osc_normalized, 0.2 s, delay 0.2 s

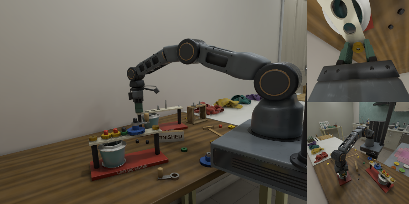R 680 49 133, 0 0 -100, -78 62 0, 34. Base. Camera -107 691 365, 71 -68 -19, -70 -71 -6

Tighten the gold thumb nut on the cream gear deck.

[0.000, 0.000, 0.000, -0.001, -0.001, 0.667, 0.27, 0.000, 0.000, 0.000]
